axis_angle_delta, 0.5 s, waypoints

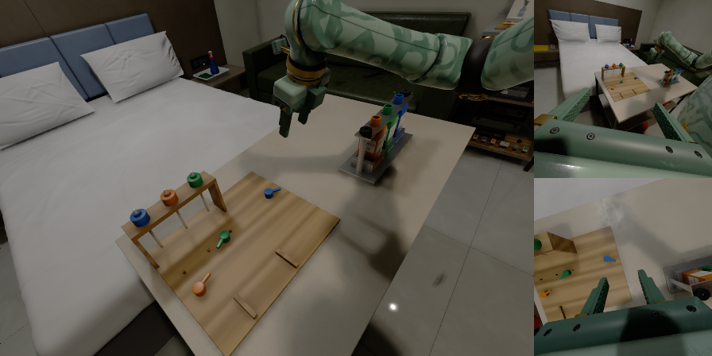R 267 -586 231, 15 -27 -95, -80 -60 5, 52. L 395 108 425, 14 -93 -35, -99 -13 -6, 110. Base. Camera 350 -117 509, -1 -74 -67, -99 12 -12

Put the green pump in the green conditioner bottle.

right position: 19.4 3.9 -1.7; rotation: -0.43 -0.57 0.70 26.9
left position: 0.0 0.0 0.0; rotation: -0.89 -0.11 -0.44 0.1
base: 0.0 0.0 0.0
